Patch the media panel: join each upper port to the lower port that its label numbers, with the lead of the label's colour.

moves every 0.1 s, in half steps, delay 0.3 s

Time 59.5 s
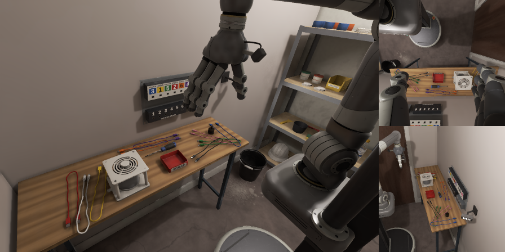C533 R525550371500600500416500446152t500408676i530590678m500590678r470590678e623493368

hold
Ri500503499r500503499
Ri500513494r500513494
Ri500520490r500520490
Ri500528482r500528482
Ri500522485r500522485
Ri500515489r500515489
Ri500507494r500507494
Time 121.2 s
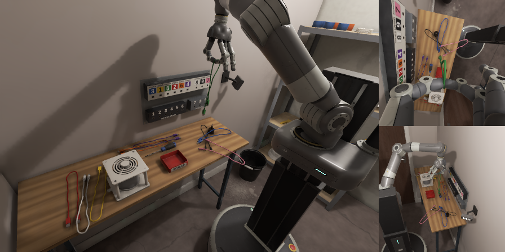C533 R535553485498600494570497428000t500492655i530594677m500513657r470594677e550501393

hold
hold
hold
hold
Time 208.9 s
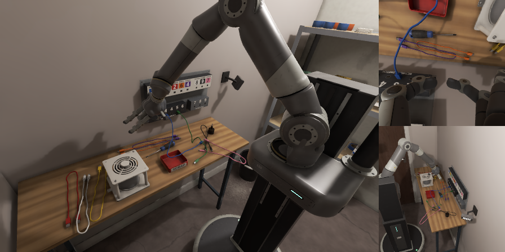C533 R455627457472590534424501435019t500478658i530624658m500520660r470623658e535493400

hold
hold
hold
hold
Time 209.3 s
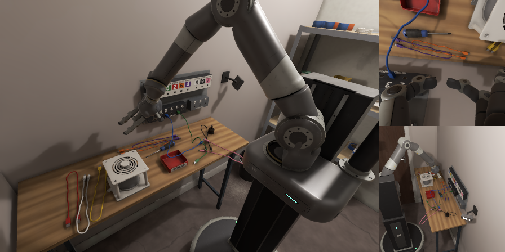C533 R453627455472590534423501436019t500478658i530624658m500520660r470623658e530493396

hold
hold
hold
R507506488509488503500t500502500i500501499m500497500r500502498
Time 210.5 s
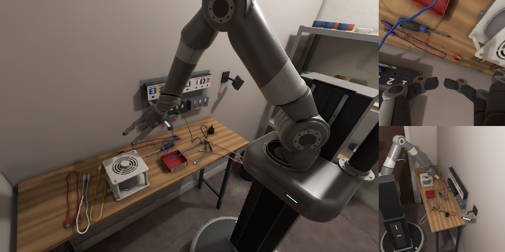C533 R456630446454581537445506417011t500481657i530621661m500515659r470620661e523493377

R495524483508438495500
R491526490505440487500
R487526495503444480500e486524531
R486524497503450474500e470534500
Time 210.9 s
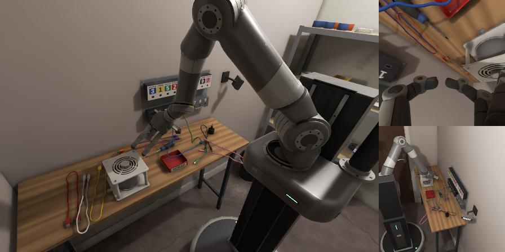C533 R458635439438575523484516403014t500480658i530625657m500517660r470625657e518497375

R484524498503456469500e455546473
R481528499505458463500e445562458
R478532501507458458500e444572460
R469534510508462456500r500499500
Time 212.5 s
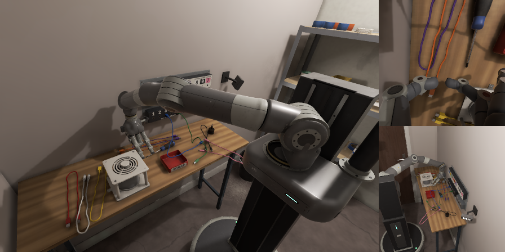C533 R435669454503600498570496429014t500480658i530625657m500518660r470624658e493557389

hold
R500500500
R500504500
R500522500
R502538501
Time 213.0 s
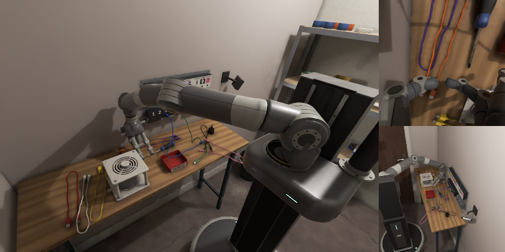C533 R434670454502600498570497429014t500480658i530625657m500518660r470623658e493559389

R501540498
R501536498
R500530500
R500524500
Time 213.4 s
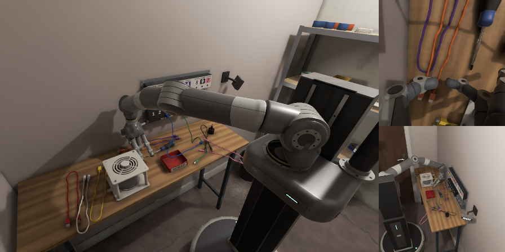C533 R434675454502600498570497428014t500480658i530625657m500518660r470623658e493562390

R501514498
hold
hold
Rt500504501m500495500
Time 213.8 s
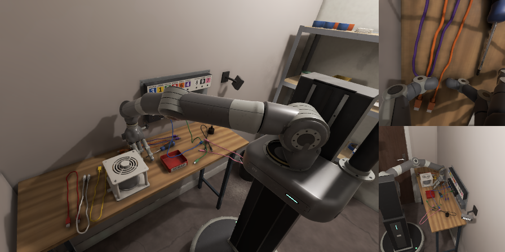C533 R434681454502600498570497428013t500481657i530625657m500518660r470623658e493567392

hold
Rt500504501m500495500
Rt500504501m500495500
Rt500499501m500495500
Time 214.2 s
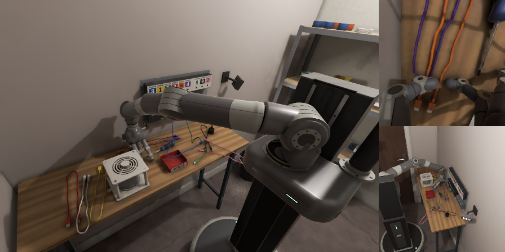C533 R434681454501600499570498428012t500481657i530625657m500517660r470623658e493566391

Rm500495500
Rt500498500m500495500
Rm500495500
Rt500501500m500499499
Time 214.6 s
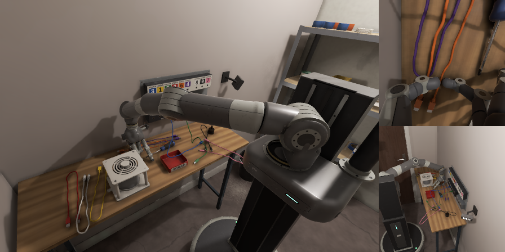C533 R434681454501600499570498428003t500484658i530625657m500510660r470623658e493567391

Rt500509496i500496503m500488492r500499501
Rt500516491i500493506m500478483r500496504
R504506500t500520488i500493506m500472477r500492507
Rt500520488i500492506r500491507
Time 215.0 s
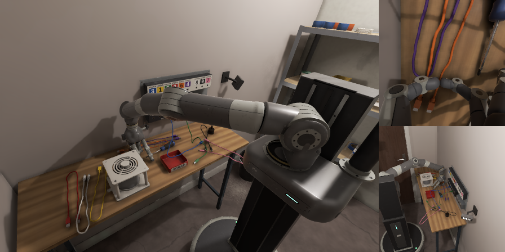C533 R434681454501600499570498429000t500483657i530625657m500505660r470623658e493567391

Ri500492506m500471477r500492506
Rt500520488i500492506m500470476r500492506
Ri500492505r500492506
Rt500521487i500492505r500492505
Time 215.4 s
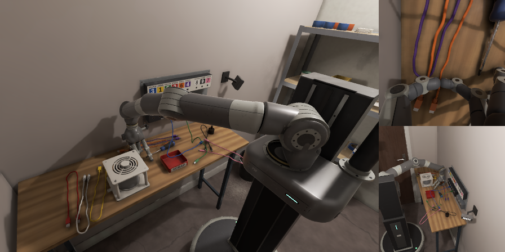C533 R434681454501600499570498429000t500485657i530618663m500505660r470618663e493567391

Ri500492505m500469474r500494504
R503494499t500521486i500492505
R503474497i500492505r500492505
R509458499i500492505m500468473r500492505
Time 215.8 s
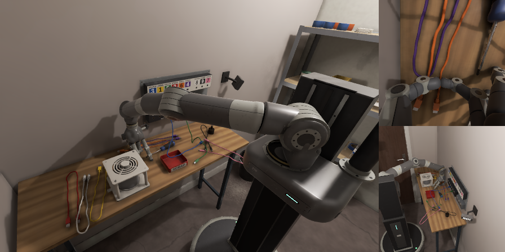C533 R434681454502600498570497429000t500486658i530612667m500505661r470613667e494567392

R517446500t500521485i500492505r500494504
R526442503i500492504r500495503
R535438504i500495502
R538436506r500499500
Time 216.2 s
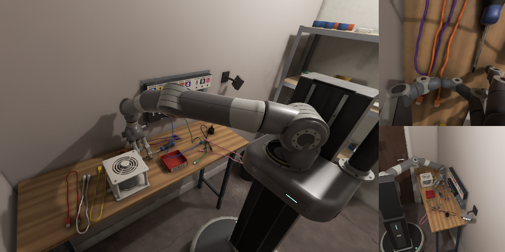C533 R435676454502600498570497428000t500486658i530604672m500505661r470606671e493562390

R540436506i500497501r500499500
R540438506r500499500
R540438508i500498501r500497501
R538438508r500496502
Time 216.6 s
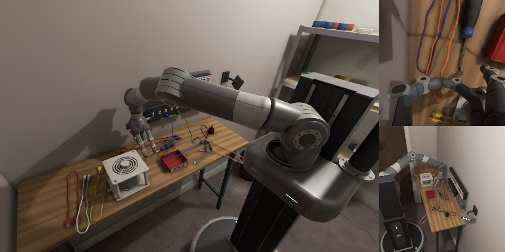C533 R442662455501600498570498428000t500487658i530597675m500505661r470601674e493548385

R537438509r500496502
R538438514r500496502
R539438516
R538438518
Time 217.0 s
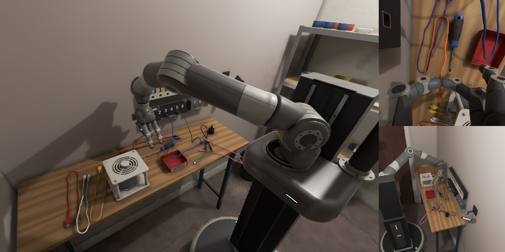C533 R451648456502600498570498429000t500487658i530595676m500505661r470599675e496535381

R537440520
R535440519
R534438519
R532438518
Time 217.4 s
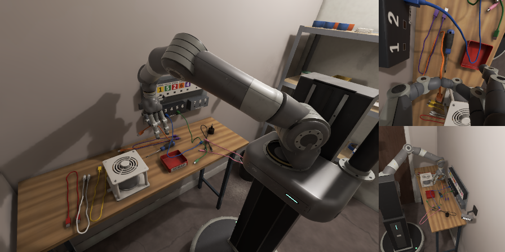C533 R460635460502600498570498429000t500487658i530595676m500505661r470595676e499525380

R532440518
R527442519
R525442518
R525442518
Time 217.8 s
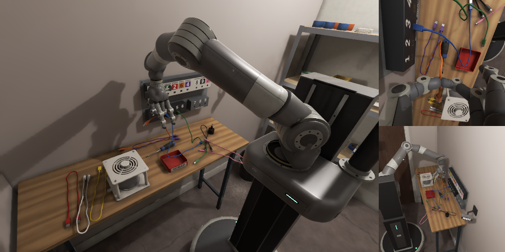C533 R467621464502600498570498429000t500487658i530594676m500505661r470595677e504517381

R523440517
R520446516
R519454513
R514472509
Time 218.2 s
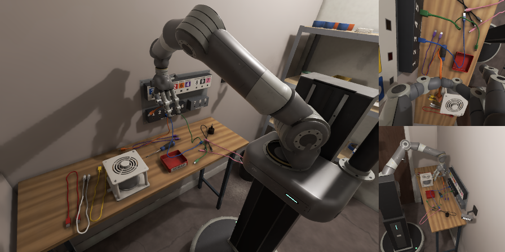C533 R473608468502600498570497428000t500487658i530594676m500505661r470595677e509510382

R505490504
hold
hold
hold
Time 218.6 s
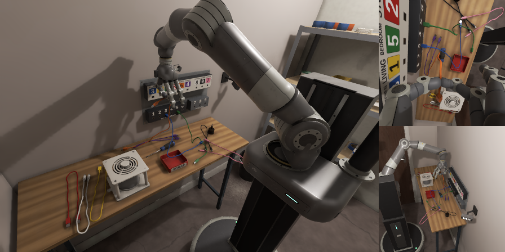C533 R477598471502600498570497428000t500487658i530594676m500505661r470595677e512506383

hold
hold
R497496497
R486480491502504507500
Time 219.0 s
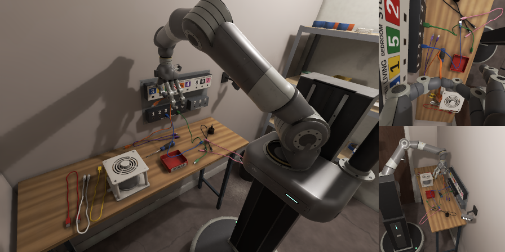C533 R477598471502600498570497428000t500487658i530594676m500505661r470595677e512506383

R473464481506508513500
R465452474508508512500
R459446472509510510500
R457446473510512508500
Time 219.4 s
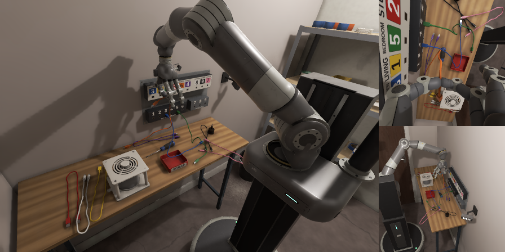C533 R475596470500600499569499428000t500487658i530594676m500505661r470595677e513504382

R458448474512510507500
R457448471512508507500
R455450473512504507500
R451450476514502507500
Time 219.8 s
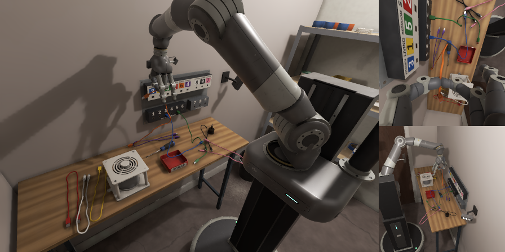C533 R467585465492600506563510423000t500487658i530594676m500505661r470595677e516499373

R451452478514502507500
R451452476512500509500
R451452476512500509500
R453450478514500509500
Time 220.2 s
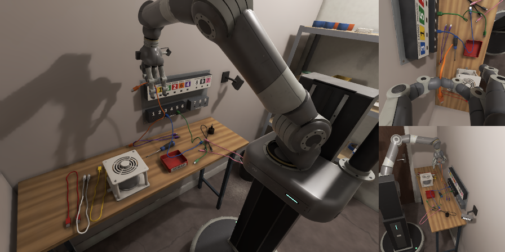C533 R456574459487598517559521422000t500487658i530594676m500505661r470595677e517497364

R453450476513500511500e512492474
R455446477513500511500
R462442482512500509500
R463438484511500510500
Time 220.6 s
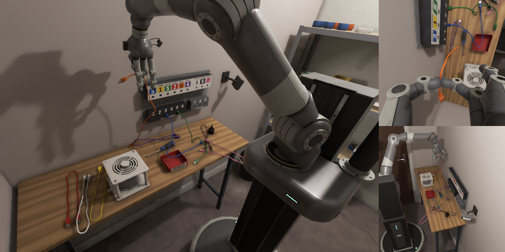C533 R445563454481595526557532424000t500487658i530594676m500505661r470595677e518496357

R469436486511502510500
R474434488511502510500
R480432491511502510500
R479430492512502509500
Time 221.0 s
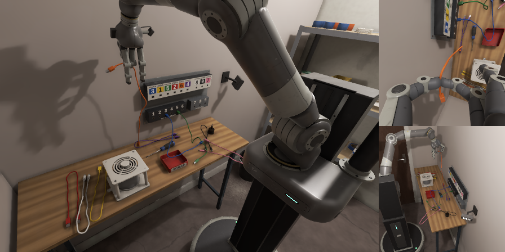C533 R436550450474590535554543428000t500487658i530594676m500505661r470595677e520495353

R481430493512502509500
R484440492510500508500
R487452495508500507500
R492472497
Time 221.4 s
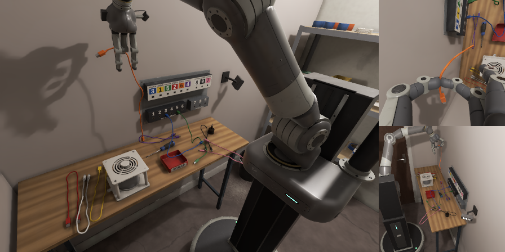C533 R431534448468585543549553431000t500487658i530594676m500505661r470595677e522494350

hold
hold
R500500500
hold
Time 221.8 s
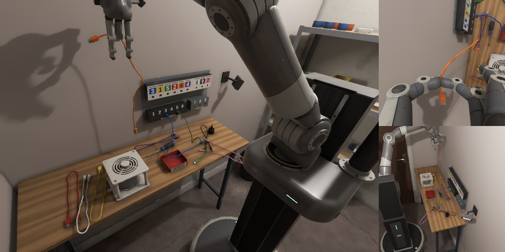C533 R428524447465581547546559434000t500487658i530594676m500505661r470595677e523493349

hold
R515494499499502502500
R541486498497506503500
R566474495495508502500
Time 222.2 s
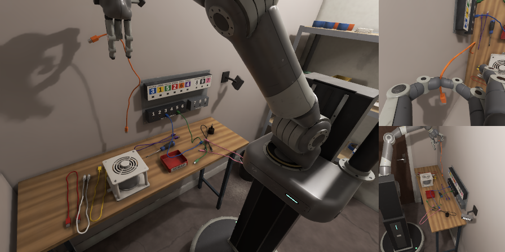C533 R428524447464581547546559434000t500487658i530594676m500505661r470595677e523493349

R581468494492510504500
R588468494492512504500
R590470493492512504500
R588468492492512504500
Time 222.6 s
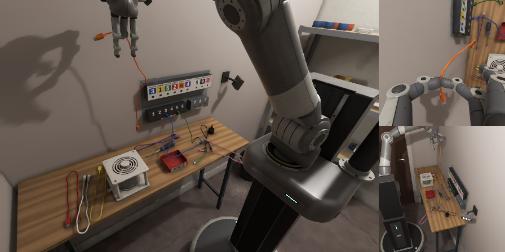C533 R436521446465581547542559431000t500487658i530594676m500505661r470595677e528489346

R588468492492512504500
R579472495492510504500
R563478496493508502500e543482493
R539486497e527488497
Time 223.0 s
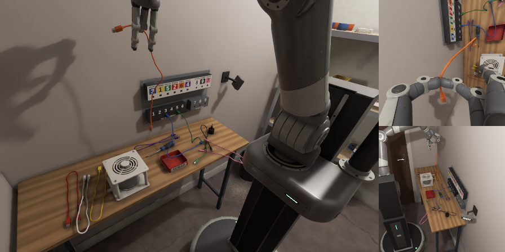C533 R455514445465582545534556424000t500487658i530594676m500505661r470595677e542481341

R513494499e509496499
hold
hold
R502500501500502500500
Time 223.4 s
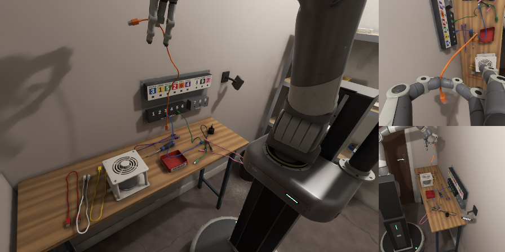C533 R469509444465583544528554420000t500487658i530594676m500505661r470595677e552477338

B497500500
B487500501
B472500502
B458500504
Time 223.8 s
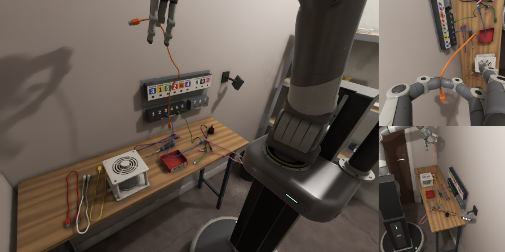C533 R469509444466583544528553420000t500487658i530594676m500505661r470595677e552477338

R509496505 B449500505
B445500505
B445500505
B451500504
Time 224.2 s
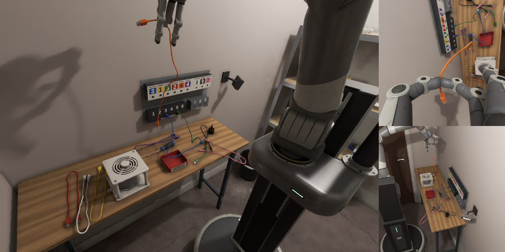C533 R477509449466583544528553420000t500487658i530594676m500505661r470595677e561478345

R500500500 B460500503
B473500503
B488500502
hold
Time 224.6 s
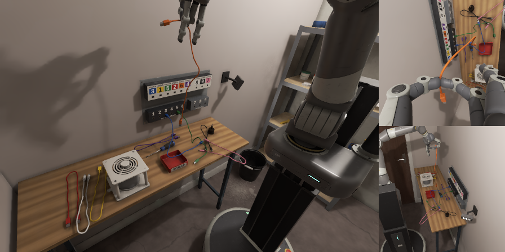C533 R496509462465583543529553420000t500487658i530594676m500505661r470595677e580478358

hold
hold
hold
hold
